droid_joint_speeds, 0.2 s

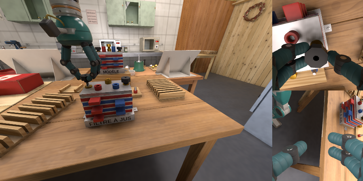R joints 34 51 21 125 -61 110 -173, 296 -223 281, -10 73 -68, 55 61 57, 30, tips 0 -24 145, 12 23 147, -12 23 146. L joints 128 92 -125 126 -78 66 162, 362 320 165, 0 -1 -100, -40 91 -1, 23, tips 0 21 145, 12 -20 146, -12 -20 146. Torso joints 471. Base. Head 28 27. Camera 189 43 252, 79 42 -45, 47 -88 0

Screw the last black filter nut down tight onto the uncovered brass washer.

[0.00, 0.00, 0.00, 0.00, 0.00, 0.00, 0.00, 0.76, 0.000, 0.000, 0.000, 0.000, 0.000, 0.000, 0.000, 0.000, 0.000, -0.06, -0.02, -0.01, 0.01, -0.06, -0.07, 0.03, 0.93, 0.000, 0.000, 0.000, 0.000, 0.000, 0.000, 0.000, 0.000, 0.000, 0.000, 0.000, 0.000, 0.00, 0.00, 0.00]
